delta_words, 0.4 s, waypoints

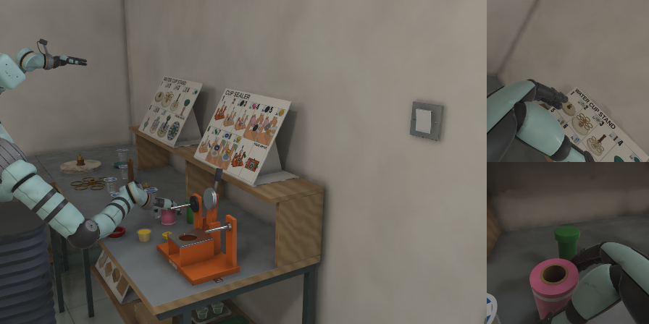R -289 673 1709, 4 69 72, 100 0 -5, 74, tips 12 -4 105, 18 83 105, 3 82 105. L -665 134 1992, 99 15 7, 7 -4 -100, 81, tips 13 10 103, 18 -89 104, 3 -89 105. Base. Camera 731, 0 27 96, 100 0 0

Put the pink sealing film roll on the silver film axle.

R right 1 down 7 away 6 tipaway 0 close 1t500500500i500500500m500500500 L right 0 B500500500
